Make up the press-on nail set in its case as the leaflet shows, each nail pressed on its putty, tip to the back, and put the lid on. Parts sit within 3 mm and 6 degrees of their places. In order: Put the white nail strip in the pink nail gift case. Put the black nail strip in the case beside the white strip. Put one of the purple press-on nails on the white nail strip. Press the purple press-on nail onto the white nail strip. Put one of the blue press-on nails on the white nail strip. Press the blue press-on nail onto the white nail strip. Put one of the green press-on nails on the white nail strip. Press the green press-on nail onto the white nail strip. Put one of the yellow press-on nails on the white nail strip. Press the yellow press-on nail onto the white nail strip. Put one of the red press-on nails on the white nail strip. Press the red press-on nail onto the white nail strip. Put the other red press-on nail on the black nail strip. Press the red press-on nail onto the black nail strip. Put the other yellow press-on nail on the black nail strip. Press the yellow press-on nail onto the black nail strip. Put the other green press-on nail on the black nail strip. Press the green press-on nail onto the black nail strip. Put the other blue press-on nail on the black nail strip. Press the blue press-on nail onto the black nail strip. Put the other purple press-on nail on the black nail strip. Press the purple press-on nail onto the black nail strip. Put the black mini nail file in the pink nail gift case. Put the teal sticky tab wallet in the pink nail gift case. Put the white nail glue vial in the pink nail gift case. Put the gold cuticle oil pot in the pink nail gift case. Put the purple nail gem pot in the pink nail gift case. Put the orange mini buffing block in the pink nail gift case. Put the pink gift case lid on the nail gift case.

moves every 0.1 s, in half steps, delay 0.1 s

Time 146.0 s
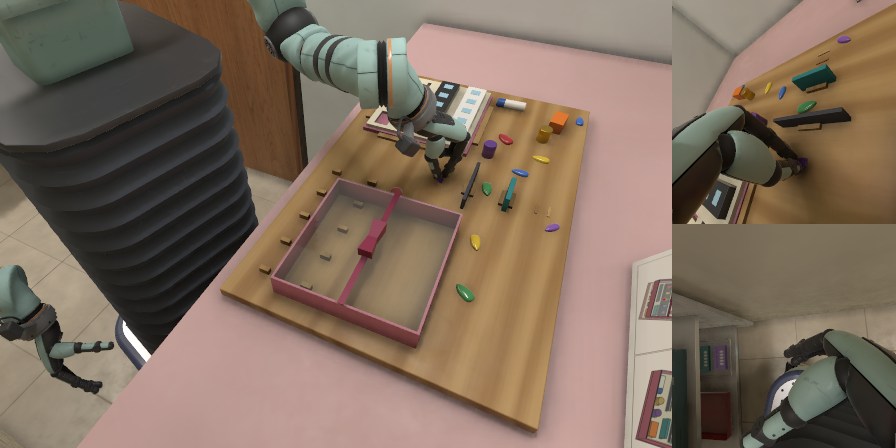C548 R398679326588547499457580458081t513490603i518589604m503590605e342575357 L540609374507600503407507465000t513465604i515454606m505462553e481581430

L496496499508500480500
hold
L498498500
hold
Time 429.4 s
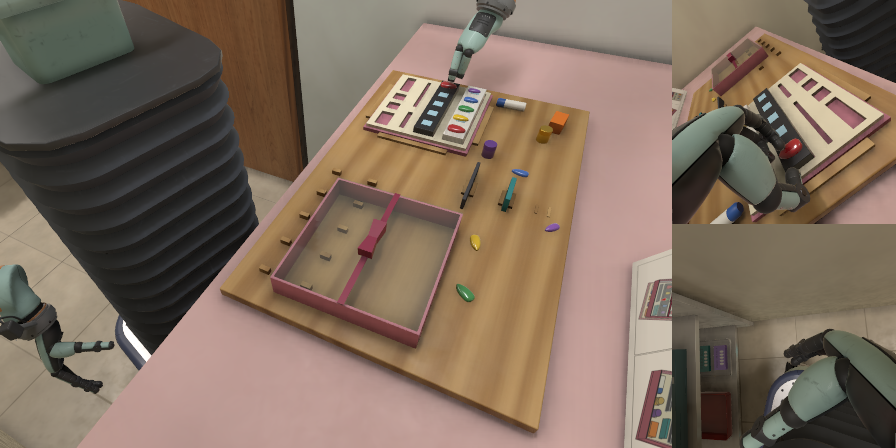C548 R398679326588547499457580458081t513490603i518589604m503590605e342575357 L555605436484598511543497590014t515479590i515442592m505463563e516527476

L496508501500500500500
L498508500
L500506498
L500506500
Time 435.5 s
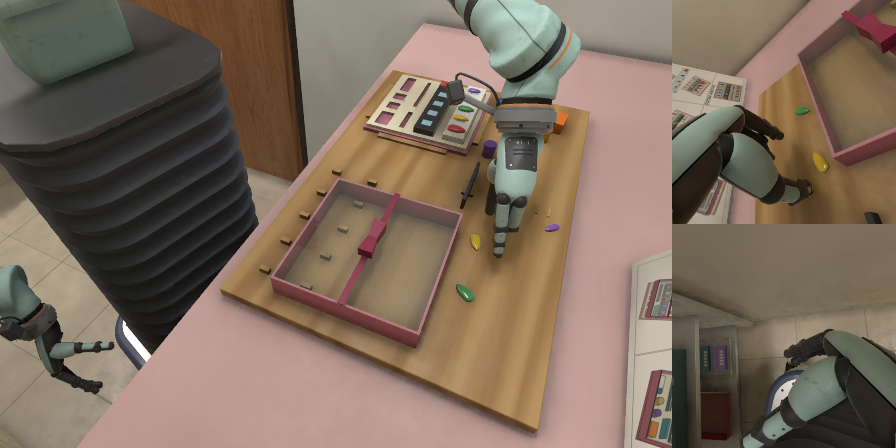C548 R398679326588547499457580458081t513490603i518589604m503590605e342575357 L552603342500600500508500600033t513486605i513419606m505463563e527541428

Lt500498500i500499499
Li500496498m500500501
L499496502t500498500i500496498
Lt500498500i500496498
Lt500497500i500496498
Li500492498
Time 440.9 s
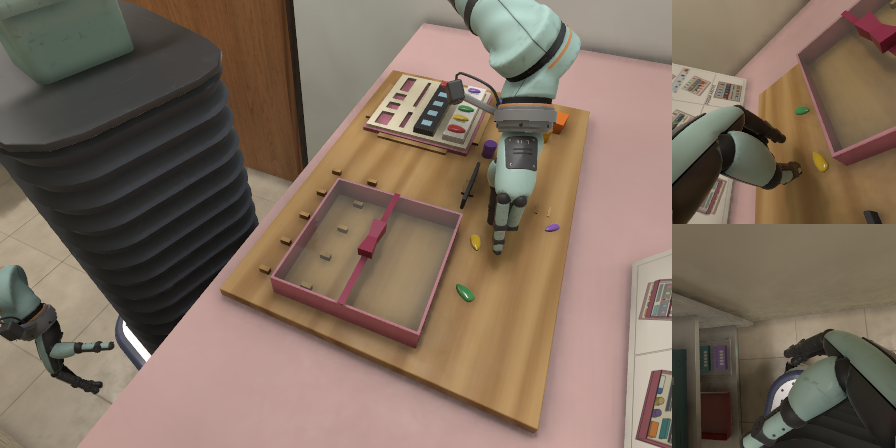C548 R398679326588547499457580458081t513490603i518589604m503590605e342575357 L552603342500600500508500600012t513468605i513423607m505463562e527541429

Li500497498
Li500496498
Lt500497499i500497500
Lt501493497i500502500m500500498
Lt501490496i500507501m500500497
Lt500504501i500494498m500500501
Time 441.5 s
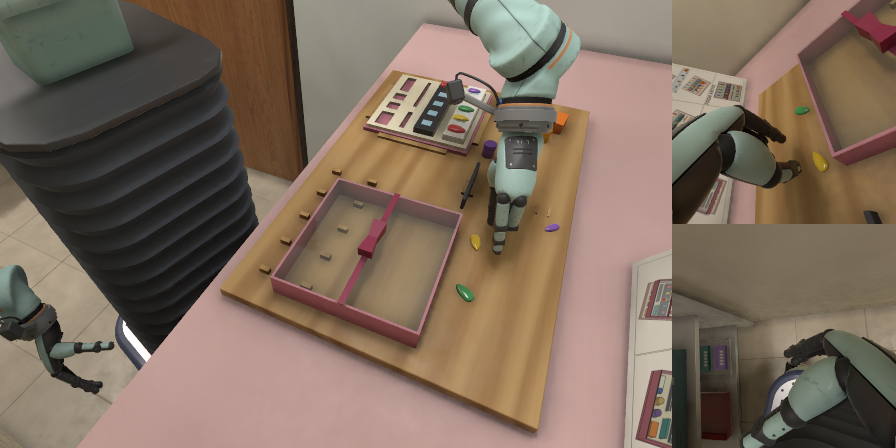C548 R398679326588547499457580458081t513490603i518589604m503590605e342575357 L552603342500600500508500600004t514461602i513426607m505463560e527541429

Lt499506502i500496498m500500502
hold
Li500502499
Li500504500
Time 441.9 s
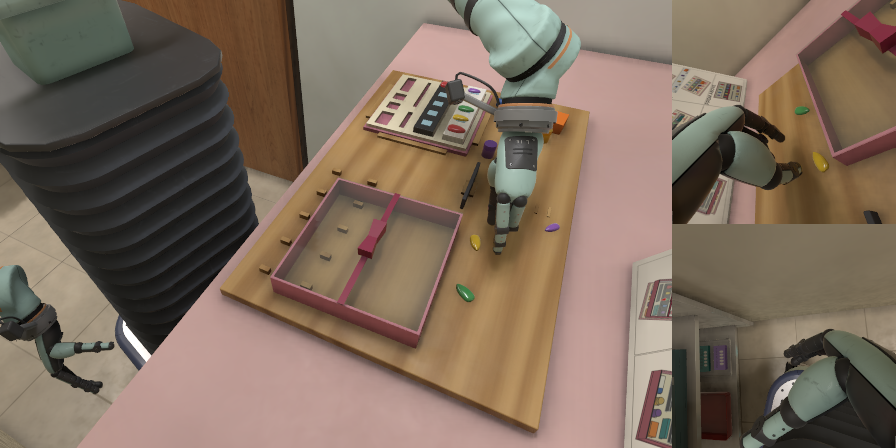C548 R398679326588547499457580458081t513490603i518589604m503590605e342575357 L552603342500600500508500600012t513467604i513422605m505463562e527541429

Li500505500
Lt500503500i500506500
Li500505500
Lt500503500i500505500
Lt500503500i500505500
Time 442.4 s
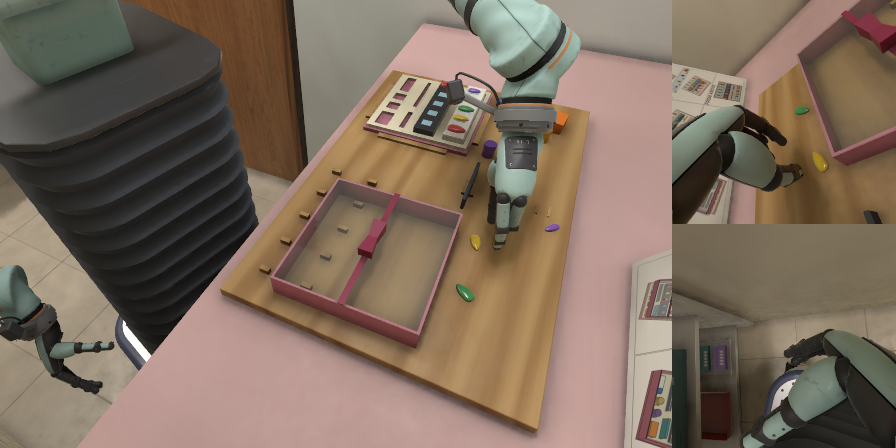C548 R398679326588547499457580458081t513490603i518589604m503590605e342575357 L552603342500600500508500600011t512470604i513429605m505463562e527541429

Lt500503500i500505500
Li500505500
Lt500503500i500505500
Li500505500
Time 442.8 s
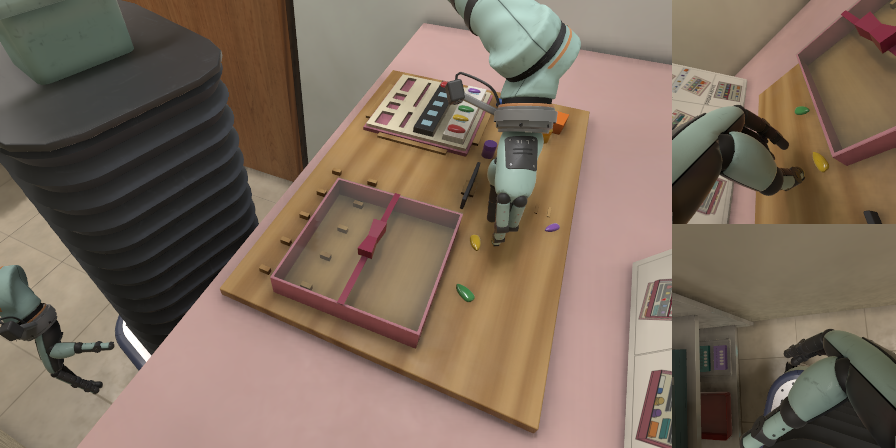C548 R398679326588547499457580458081t513490603i518589604m503590605e342575357 L552603342500600500508500600011t512473604i513435605m505463562e527541429

Lt501502500i500505500
Lt501502500i500505500
Lt500502500i500505500
Lt500502500i500505500
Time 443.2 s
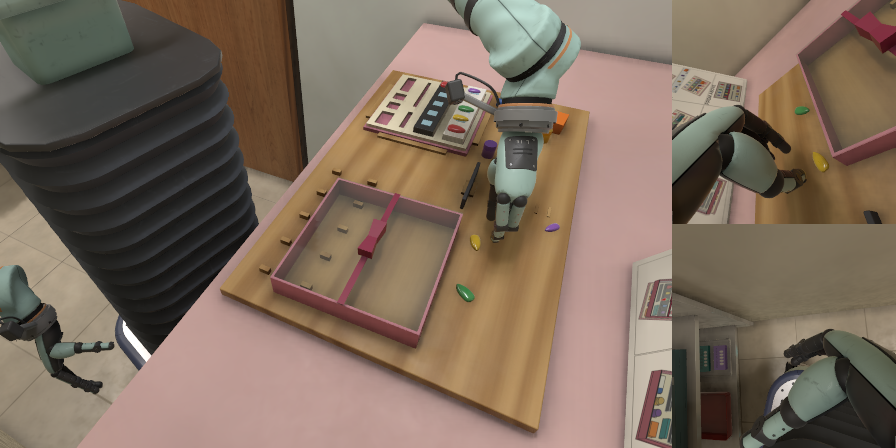C548 R398679326588547499457580458081t513490603i518589604m503590605e342575357 L552603342500600500508500600011t513475604i513441605m505463562e527541429

Li500505500
Lt500502500i500505500
Li500505500
Li500505500
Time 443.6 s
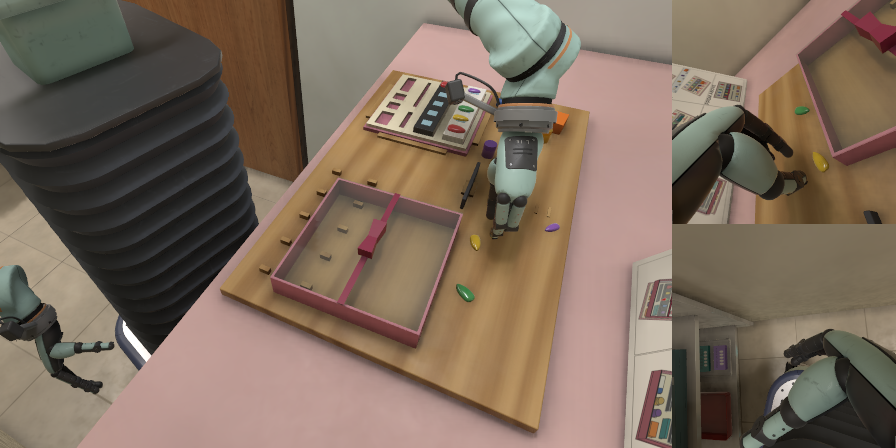C548 R398679326588547499457580458081t513490603i518589604m503590605e342575357 L552603342500600500508500600010t513478604i513447606m505463562e527541429

Li500506500
Lt500497500i500504499
Lt500500501i500501500
Lt500496500i500501500
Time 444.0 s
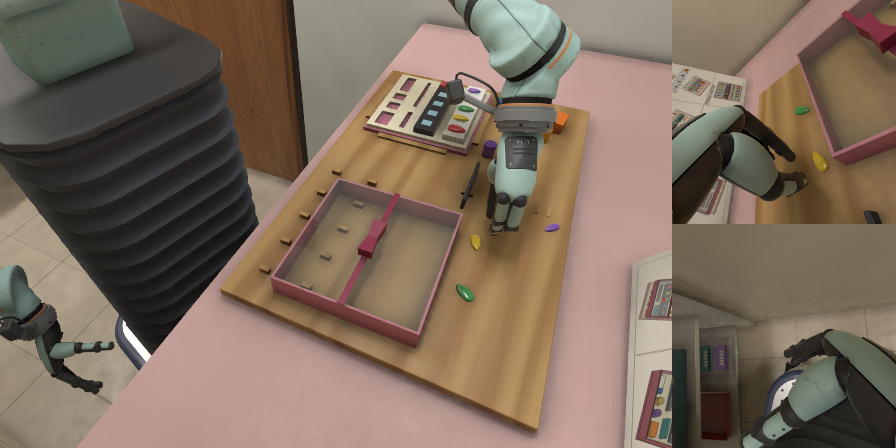C548 R398679326588547499457580458081t513490603i518589604m503590605e342575357 L552603342500600500508500600007t513477605i513452605m505463563e527541429

Lt500495500
Lt500494500
Lt500495500
Lt500495500
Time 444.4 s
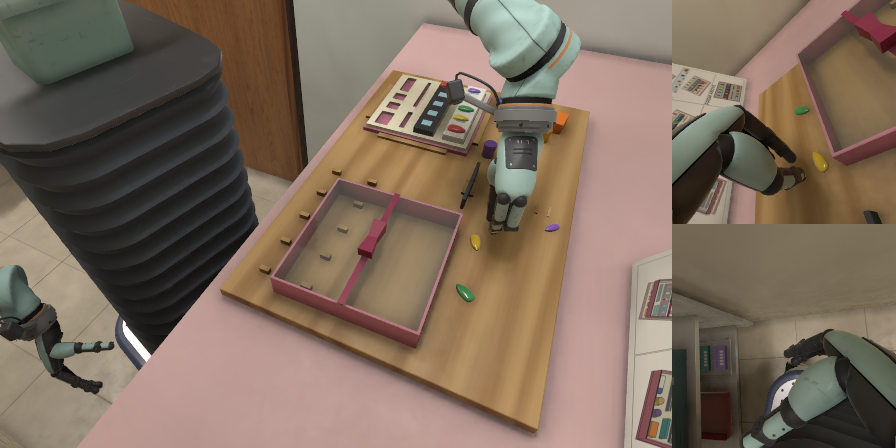C548 R398679326588547499457580458081t513490603i518589604m503590605e342575357 L552603342500600500508500600001t513472605i513453606m505463563e527541429

Lt500495498i501506498m500500499
Lt500499500i500501500
Lt500499500i500499500m500501500
Lt500500501m500500501
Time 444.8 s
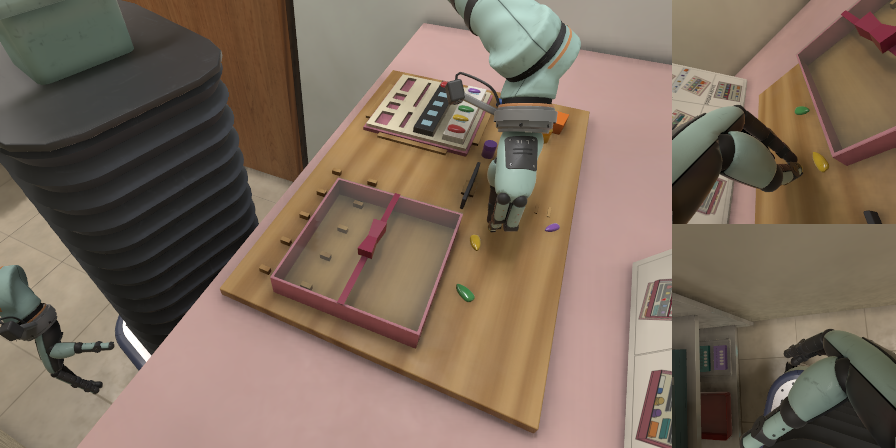C548 R398679326588547499457580458081t513490603i518589604m503590605e342575357 L552603342500600500508500600000t513468604i514454605m505464562e527541429

hold
hold
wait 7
L490502500502498500500
L484510500
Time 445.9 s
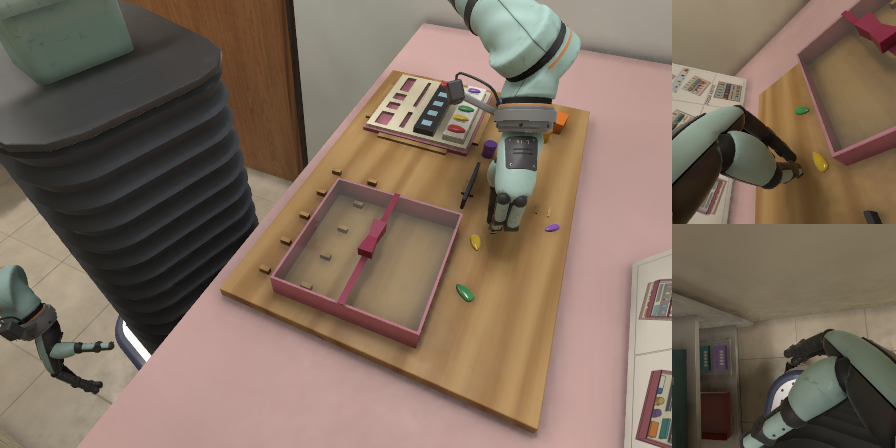C548 R398679326588547499457580458081t513490603i518589604m503590605e342575357 L551603342500600500507500600000t513468605i514453605m505463563e527541429

L484514500504498499500
L484514500
L488514501
L494514501
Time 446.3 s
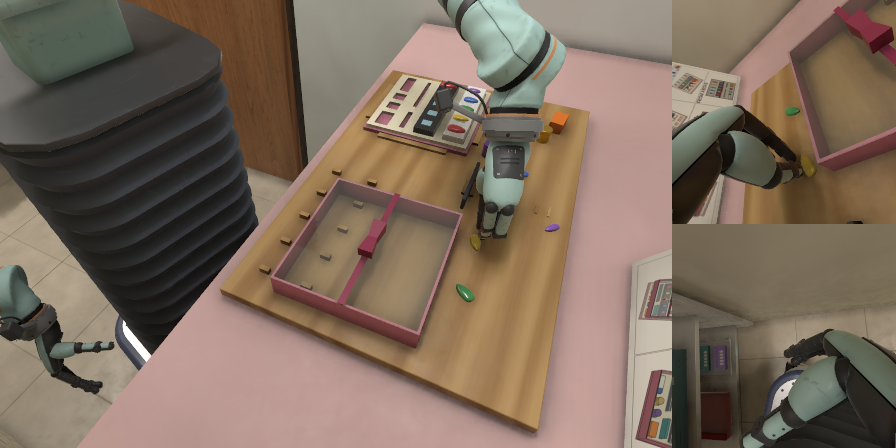C548 R398679326588547499457580458081t513490603i518589604m503590605e342575357 L548607342500600502507498600000t513468605i514453605m505463563e526543429

L496512501
L498508500
hold
hold
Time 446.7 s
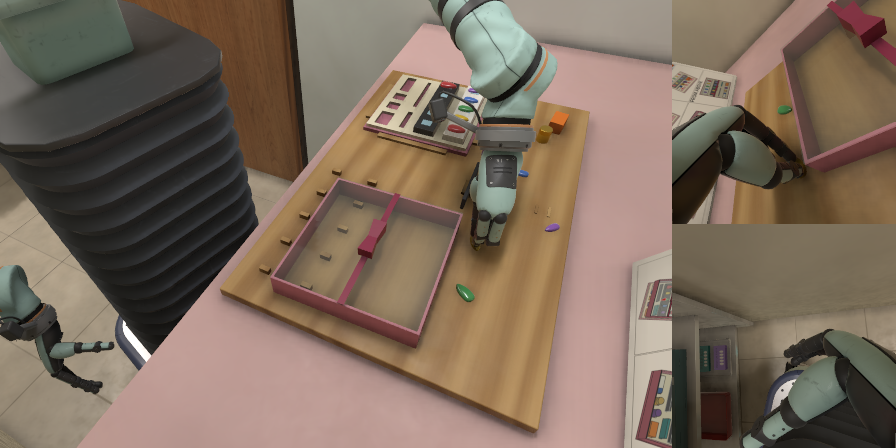C548 R398679326588547499457580458081t513490603i518589604m503590605e342575357 L548609342500600502507498600000t513468605i514454605m505463563e525544428

hold
L499502504502494500500i500499501
L499502506502488500500
L502502510500484500500
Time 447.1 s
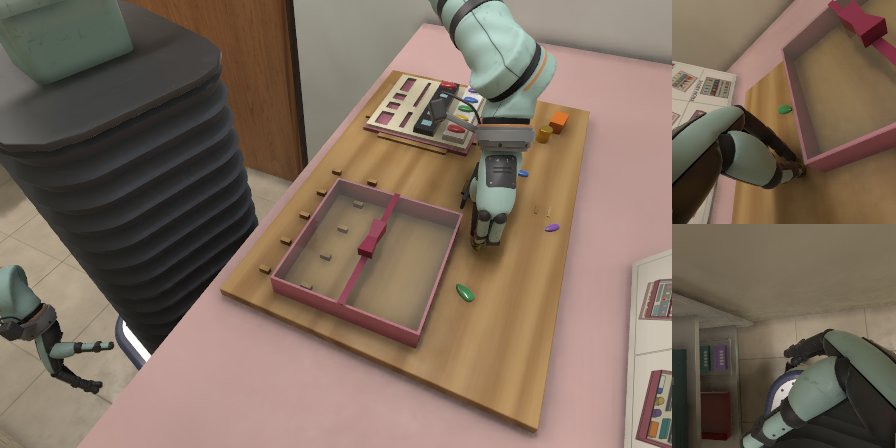C548 R398679326588547499457580458081t513490603i518589604m503590605e342575357 L548609342500600502504498600000t513468605i514453605m505463563e525543429

L503504512500480500500
L501504512500476500500e504492516
L501504514500472500500
L502504516500472500500i499500500
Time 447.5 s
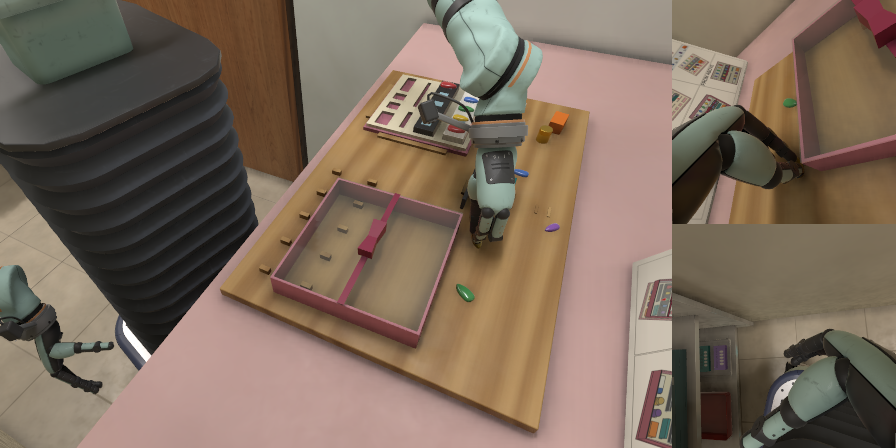C548 R398679326588547499457580458081t513490603i518589604m503590605e342575357 L548609344500600502487498599000t513468605i514453606m505463563e526542432

L499504515502472501500
L497504515502472501500
L497504515500472500500i500500499
L498504517500472500500
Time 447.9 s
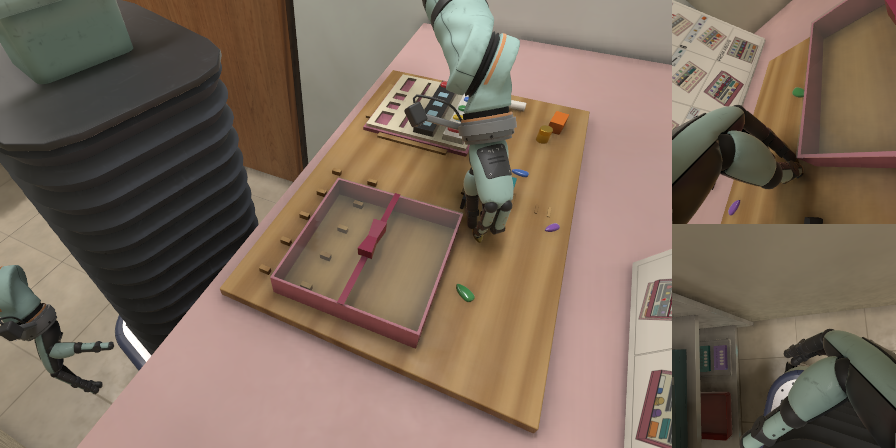C548 R398679326588547499457580458081t513490603i518589604m503590605e342575357 L548609346499600502467498594000t513468605i513453606m505463563e525543436

L495502515502474500500
L493502514502474500500
L491502514500474500500
L489500515500474500500
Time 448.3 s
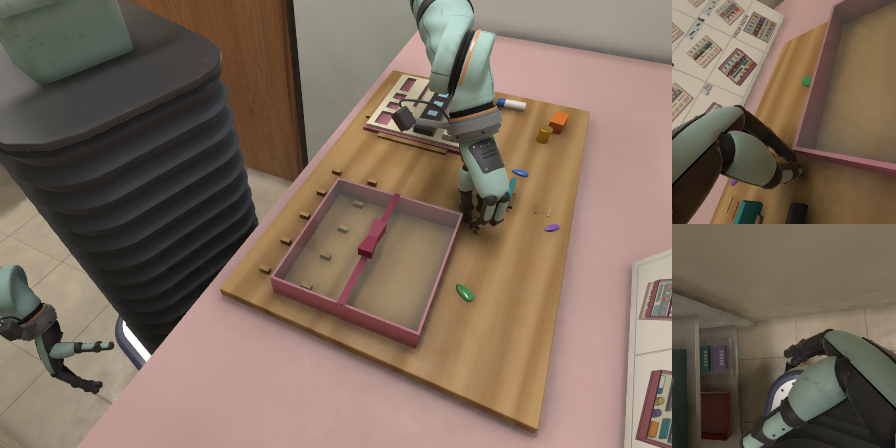C548 R398679326588547499457580458081t513490603i518589604m503590605e342575357 L547609349499600502449498586000t513468605i514453605m505463563e523546439

L489500515500476502500i499499501
L489500515500478502500
L489498515500478500500
L485498516502482500500i500501500
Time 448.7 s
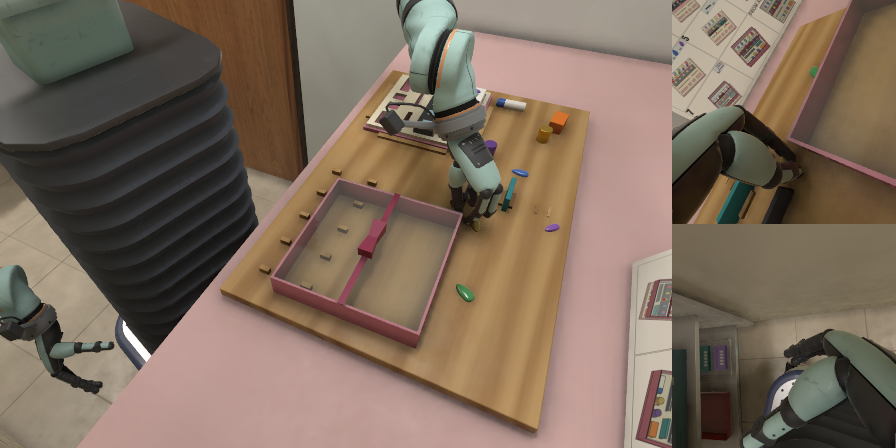C548 R398679326588547499457580458081t513490603i518589604m503590605e342575357 L545610352498600501435498576000t513468605i513452606m505463563e521549442

L483498516502484500500
L484498518500488500500
L486498520500492498500i500501499
L484498520
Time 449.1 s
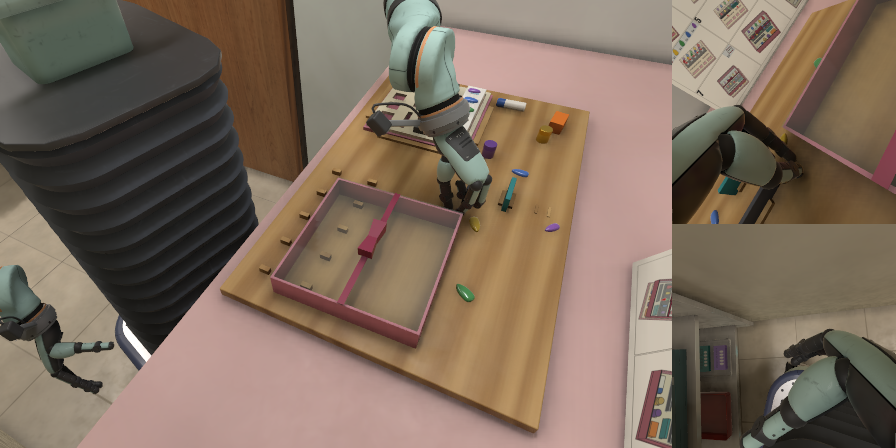C548 R398679326588547499457580458081t513490603i518589604m503590605e342575357 L541610357498600501426498568000t513468605i513453606m505463563e519551445

L484498518500500500500
L484498518500502502500
L484496520
L485496522500502500500
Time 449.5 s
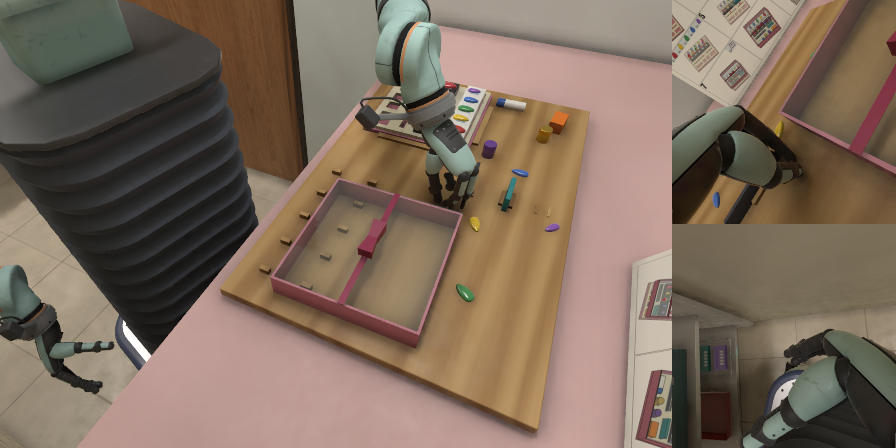C548 R398679326588547499457580458081t513490603i518589604m503590605e342575357 L538610360498600501427498568000t513468605i514453605m505463563e517551449

L487498522
L488498521500502500500
L489498523
L489498523
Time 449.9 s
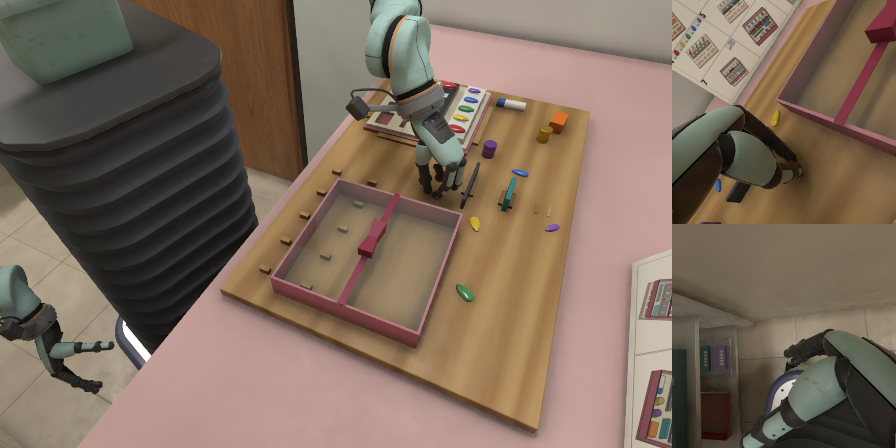C548 R398679326588547499457580458081t513490603i518589604m503590605e342575357 L536610365498600501427498569000t513468605i514453605m505463563e516550454

L489498523
L491496523
L491498523
L491498523e500488518
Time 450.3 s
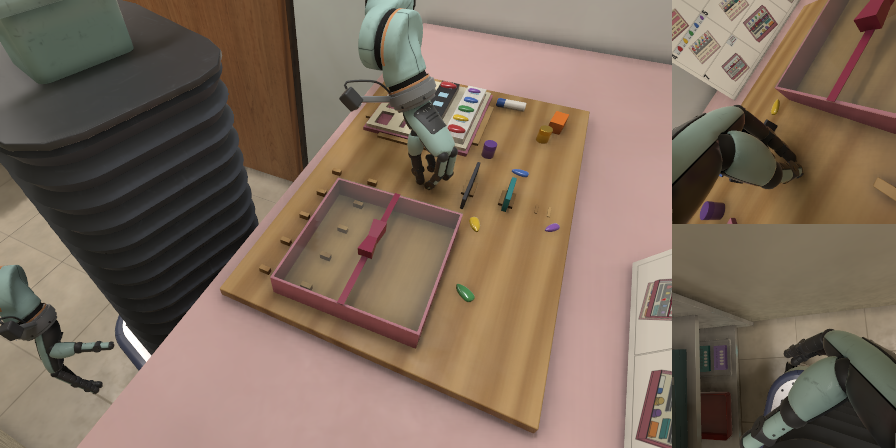C548 R398679326588547499457580458081t513490603i518589604m503590605e342575357 L534610370498600501427498569000t513468605i514453605m505463563e515549459

L491498523
L491498523500498500500
L491496523
L489498523
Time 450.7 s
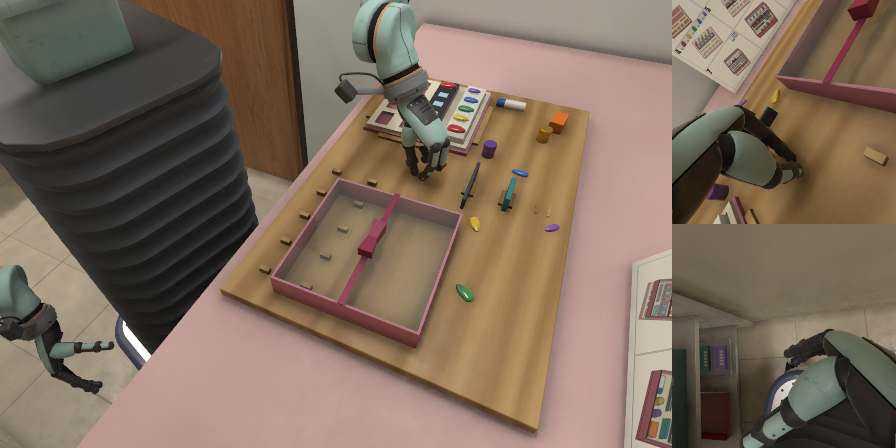C548 R398679326588547499457580458081t513490603i518589604m503590605e342575357 L532610375498600501427498568000t513468605i514453605m505463563e514547464

L491498523
L490498521
L492496518
L495498515
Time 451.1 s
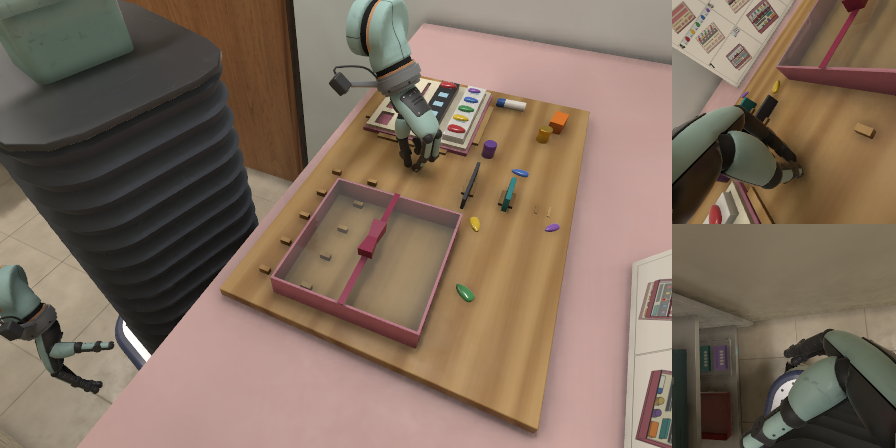C548 R398679326588547499457580458081t513490603i518589604m503590605e342575357 L530610380498600501427498568000t513468605i514453605m505463563e513545468

L496498511
L497492505
L499486502
L501478504
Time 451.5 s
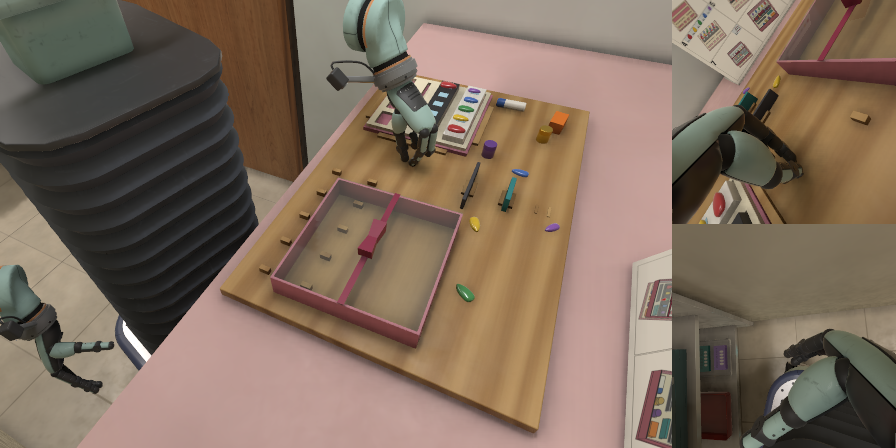C548 R398679326588547499457580458081t513490603i518589604m503590605e342575357 L529608383498600501427498568000t513468605i514453605m505463563e513544470

L505470505
L509470510
L511476514
L508486508
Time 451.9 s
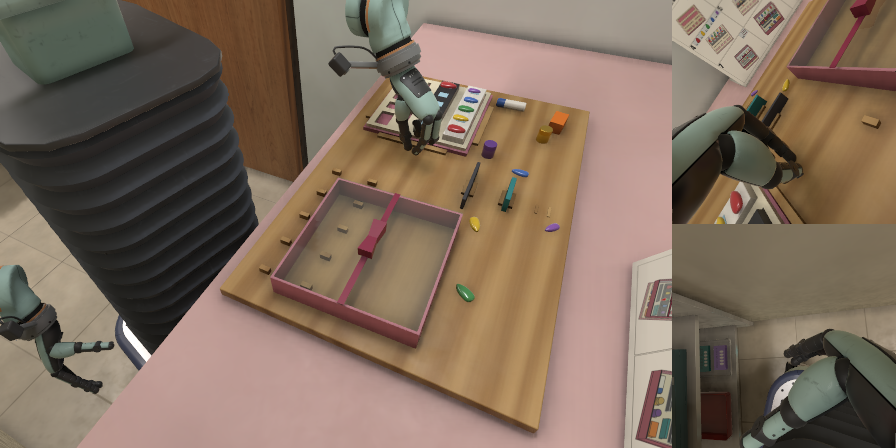C548 R398679326588547499457580458081t513490603i518589604m503590605e342575357 L531604384498600501427498568000t513468605i514453605m505463563e514538472

hold
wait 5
L500498498
hold
hold
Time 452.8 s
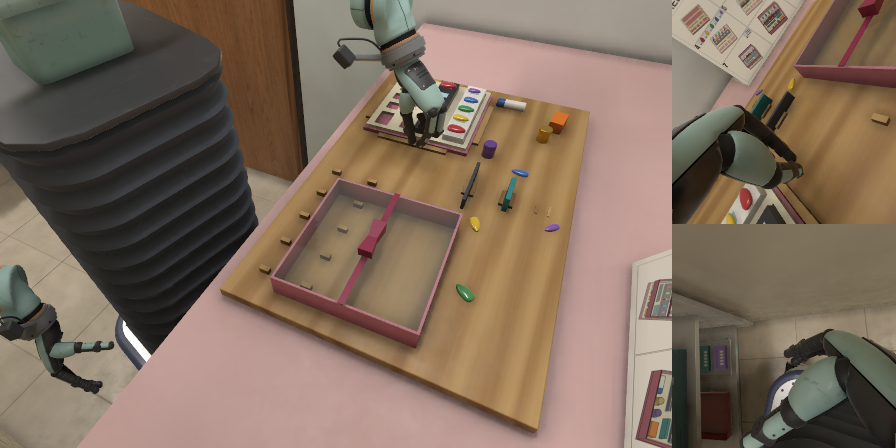C548 R398679326588547499457580458081t513490603i518589604m503590605e342575357 L532603385498600501427498568000t513468605i514453605m505463563e514538472

L509492484500490500500t500501500i500499501
L519488465499480502500
L531490446497468503500i500499500
L540494431494460501500
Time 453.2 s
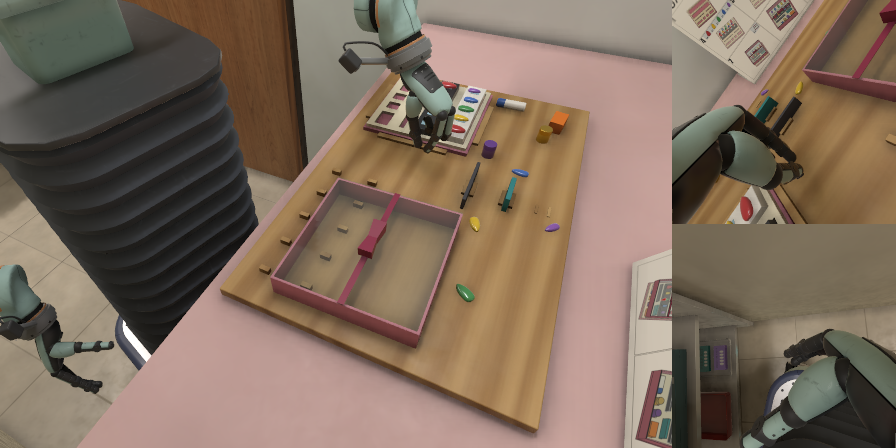C548 R398679326588547499457580458081t513490603i518589604m503590605e342575357 L537602376496600499416498554000t513469605i514453605m505463563e516544465

L544496422494456499500e508552410
L545496420494454499500e506546400
L542498425494456499500e500540403
L534500435495462497500
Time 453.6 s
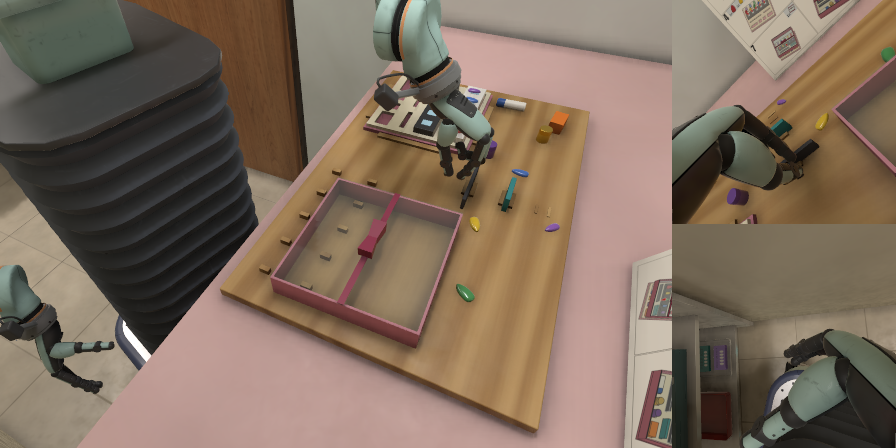C548 R398679326588547499457580458081t513490603i518589604m503590605e342575357 L546602361496600494404498527000t513469605i514452605m505463563e517554445

L524504453497474497500
L514508472498484499500
L507506488498492499500
hold
